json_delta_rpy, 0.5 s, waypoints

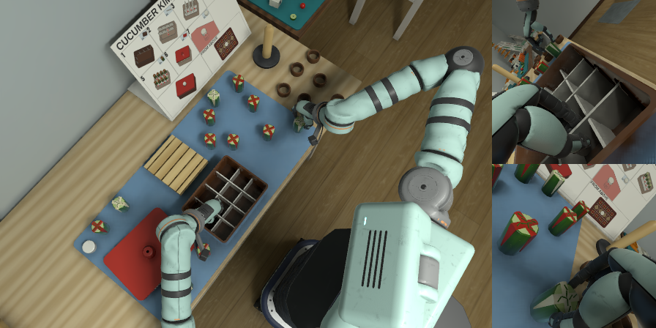R 451 -325 66, 0 0 -100, 96 -27 0, 21, tips 13 16 105, 13 63 106, 5 37 62. L 482 49 51, 0 -9 -100, 1 100 -9, 1, tips 13 -32 105, 18 -46 106, 4 -46 106. Base. Camera 300 165 1105, 18 -26 -95, -80 -60 1

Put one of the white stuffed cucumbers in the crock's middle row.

{"right": {"position": {"x": -0.1, "y": -0.2, "z": 7.1}, "rotation": {"roll": 0.0, "pitch": 0.0, "yaw": -0.3}, "grip": 0.05, "thumb": {"thumb_x": 0.9, "thumb_y": 9.9, "thumb_z": -1.8}, "index": {"index_x": 0.8, "index_y": -11.6, "index_z": -2.6}, "middle": {"middle_x": 0.0, "middle_y": 0.0, "middle_z": -3.0}}, "left": {"position": {"x": -0.2, "y": 0.1, "z": 13.9}, "grip": 0.20, "thumb": {"thumb_x": -0.1, "thumb_y": 7.4, "thumb_z": 0.0}, "index": {"index_x": 0.1, "index_y": -8.1, "index_z": 0.0}, "middle": {"middle_x": 0.0, "middle_y": -8.2, "middle_z": -0.1}}, "base": {"forward": 0.0, "left": 0.2, "turn_left": 0.0}}
